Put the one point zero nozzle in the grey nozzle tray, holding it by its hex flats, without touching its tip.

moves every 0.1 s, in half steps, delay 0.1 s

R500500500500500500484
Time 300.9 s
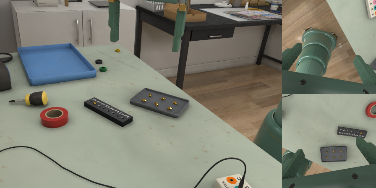C527 R503535375500600499405500531110e506456444 L595528353500600500405500531110e663489374

R491506507
R477516521500498500469
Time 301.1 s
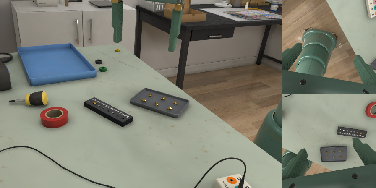C527 R503535375500600499405500531094e506456444 L595528353500600500405500531110e663489374

R457528535500494500500
R442538546500492500468
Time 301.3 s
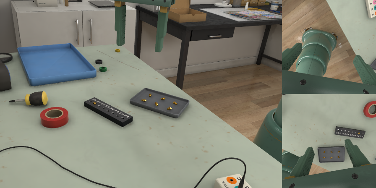C527 R500537378500600500404500529065e506456445 L595528353500600500405500531110e663489374

R432546556500492500500
R429550559500492500484
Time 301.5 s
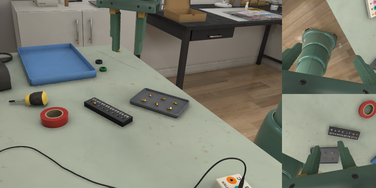C527 R493542383500600500404500526034e506455447 L595528353500600500405500531110e663489374

R431548557499492502500
R435544554499492502500
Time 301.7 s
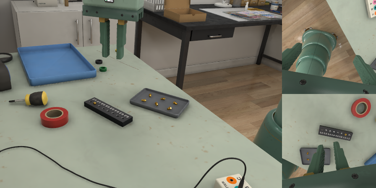C527 R485547390501600500403501524020e507456449 L595528353500600500405500531110e663489374

R444536545502494501500
R459528536502494501500
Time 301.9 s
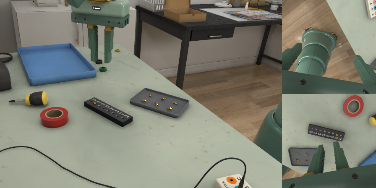C527 R479552395500600500402500521020e507457449 L595528353500600500405500531110e663489374

R475518521
L502498501
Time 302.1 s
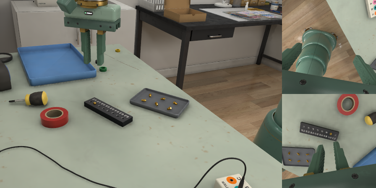C527 R475555399501600500402501519020e508459449 L595528353500600500405500531110e663489374

hold
hold
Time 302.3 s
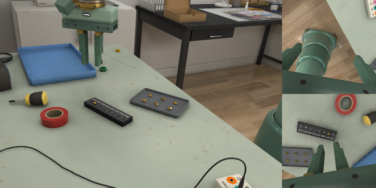C527 R474555399500600500402500519020e509460448 L595527353500600500405500531110e663489374

hold
hold
R500502500 L500502500
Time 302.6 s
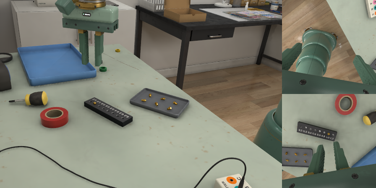C527 R474555399500600500402500519020e509460448 L595527353500600500405500531110e663489374

R500510500e501514503 L500512500e500512500
R500526500e502532505 L502528501e500530500
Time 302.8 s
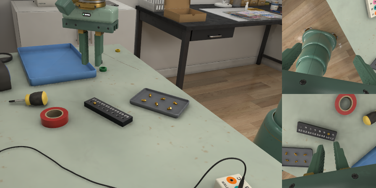C527 R474556399500600500402500519020e509460448 L595528353500600500405500531110e663489374

R502544501e503548503 L502542501e500544500
R500552500e504556500 L500550500e501546498
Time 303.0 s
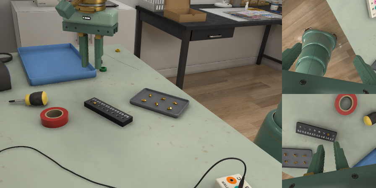C527 R474558399500600500402500519020e509463448 L595531353500600500405500531110e663491374

R500554500e506556500 L500554500e501546498
R500546500e504550501 L500548500e501546498
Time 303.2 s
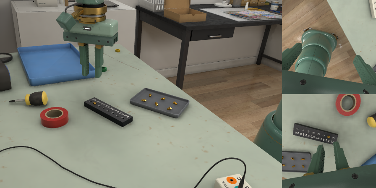C527 R474564399500600500402500519020e510469448 L595536353500600500405500531110e663497374

R502534501e497540507 L502536501e498546499
R502516501e496524509 L500516500e497534501
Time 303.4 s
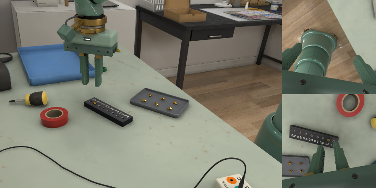C527 R474569399500600500402500519020e510475448 L595542353500600500405500531110e663501373

R500504500
hold
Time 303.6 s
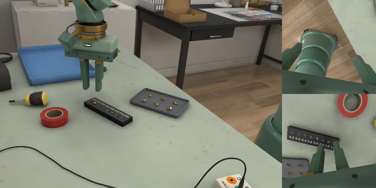C527 R474572399500600500402500519020e509478449 L595544353500600500405500531110e663506373

L502500501
hold
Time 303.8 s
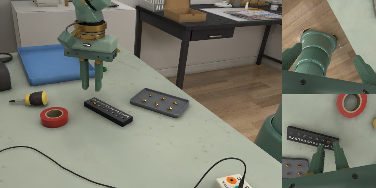C527 R474571399500600500402500519020e509478449 L595544353500600500405500531110e662506374

hold
R503508503
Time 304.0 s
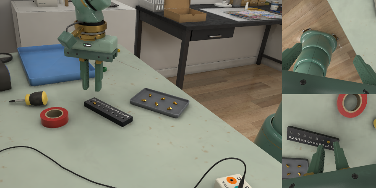C527 R474572399500600500402500519020e510478449 L595544353500600500405500531110e663506374

R505520508500498500496
R507532511
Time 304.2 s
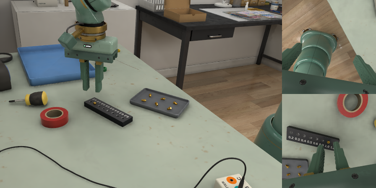C527 R474573399500600500402500519020e510478449 L595544353500600500405500531110e663506374

R505538508499498502500
R505536504497498501500
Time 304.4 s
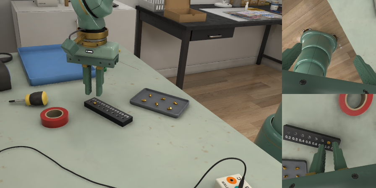C527 R475577401500600500402500518016e511480449 L595544353500600500405500531110e663506374

R504530501
R500518500500498500500
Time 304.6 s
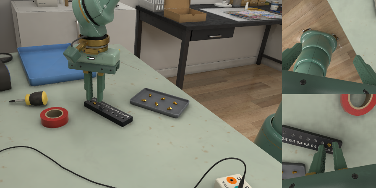C527 R475580401500600499401500517016e512483448 L595544353500600500405500531110e663506374

R500510500
R500504500500500500497
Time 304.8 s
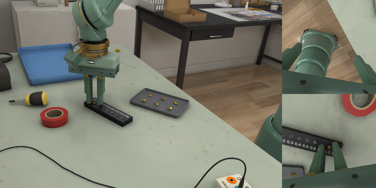C527 R475582401500600500401500517016e513485446 L595544353500600500405500531110e663506374

hold
hold
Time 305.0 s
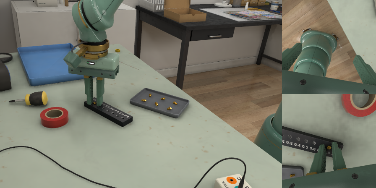C527 R475583401500600499401500517013e514485446 L595544353500600500405500531110e663506374

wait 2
R500500500500500500497
hold
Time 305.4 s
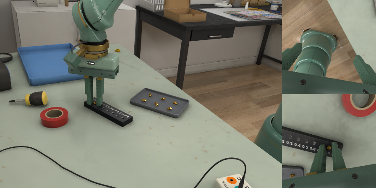C527 R475583401500600499401500517013e514485446 L595544353500600500405500531110e663506374

R502500501500500500497
hold
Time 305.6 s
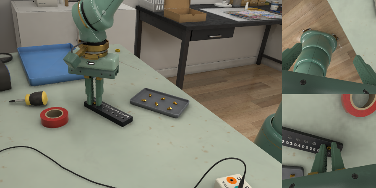C527 R475583401500600499401500517010e514485446 L595544353500600500405500531110e663506374

R500498500500500500497
R500498500
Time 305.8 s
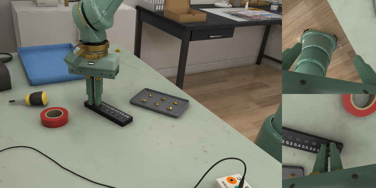C527 R475583401500600499401500517007e514485446 L595544353500600500405500531110e663506374

hold
hold
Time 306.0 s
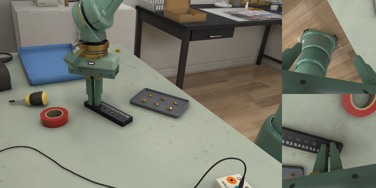C527 R475583401500600499401500517006e514485446 L595544353500600500405500531110e663506374

R499494502
R500488500
R500482500
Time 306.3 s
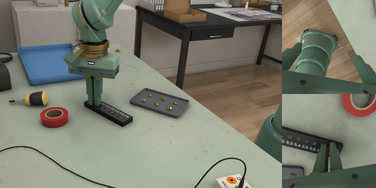C527 R475582401500600499401500517006e513485446 L595544353500600500405500531110e663506374

R504476501
R513474505
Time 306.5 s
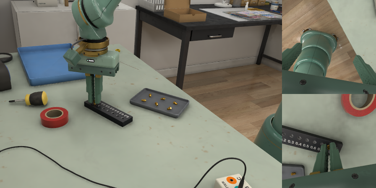C527 R475581401500600499401500517006e513484447 L595544353500600500405500531110e663506374

R528474511
R547478516500500500500
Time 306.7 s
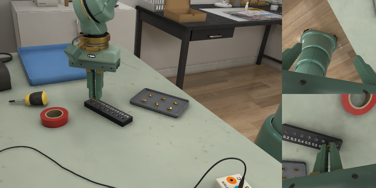C527 R476578401500600499401500517006e511481450 L595544353500600500405500531110e663506374

R566484523
R577490527500500500500
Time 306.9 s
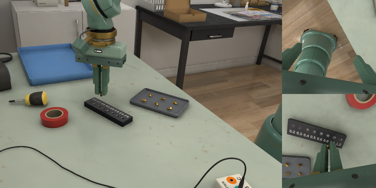C527 R481575403499600500401500517006e510477454 L595544353500600500405500531110e663506374

R583494529
R585498530
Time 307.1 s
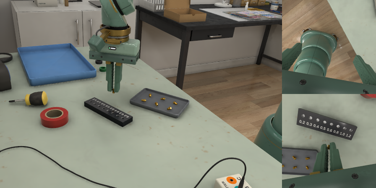C527 R489574405499600500401499517006e509473458 L595544353500600500405500531110e663506374

R583502529501500498500
R576506526
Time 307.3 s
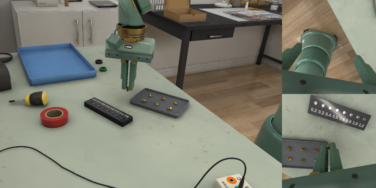C527 R498574408499600500401499517006e508470461 L595544353500600500405500531110e663506374

R564510522
R547514516
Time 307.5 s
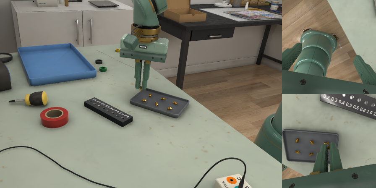C527 R506575411499600500401499517006e508469463 L595544353500600500405500531110e663506374

R531514509
R513508505
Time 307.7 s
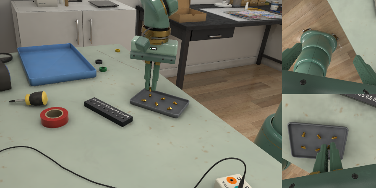C527 R511576413499600500401499517006e509470464 L595544353500600500405500531110e663506374

hold
R500500500
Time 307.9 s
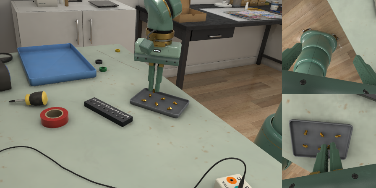C527 R513577413500600500401500517006e509471464 L595544353500600500405500531110e663506374

hold
R503502499
R503512497
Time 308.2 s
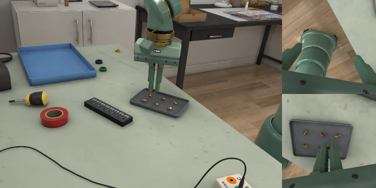C527 R513577413500600500401500517006e509471464 L595544353500600500405500531110e663506374

R503522497
R503524497
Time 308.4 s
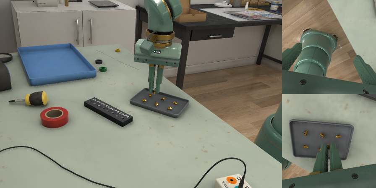C527 R513578413500600500401500517006e510472464 L595544353500600500405500531110e663506374

R503522499
R502514501
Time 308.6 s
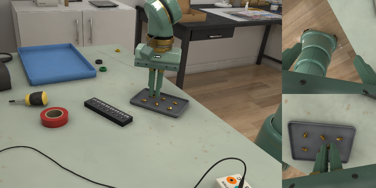C527 R513581413500600500401500517006e511475464 L595544353500600500405500531110e663506374

R502508501
hold
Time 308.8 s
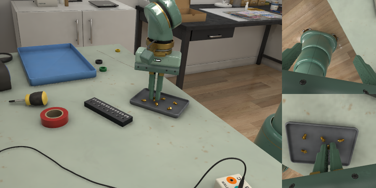C527 R514583413500600500401500517006e512476464 L595544353500600500405500531110e663506374

hold
hold
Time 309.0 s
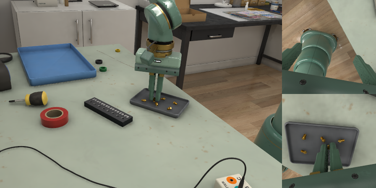C527 R514583413500600500401500517006e512477464 L595544353500600500405500531110e663506374

R500500500500500500509
hold
hold
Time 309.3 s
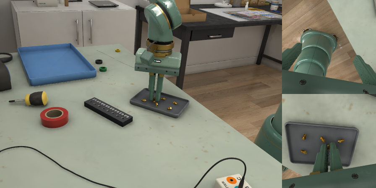C527 R514583413500600500401500517010e512477464 L595544353500600500405500531110e663506374

hold
R500494500
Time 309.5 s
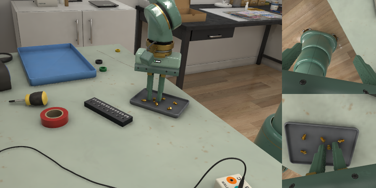C527 R514584413500600500401500517015e512477464 L595544353500600500405500531110e663506374

R500486500
R500470500500500500505
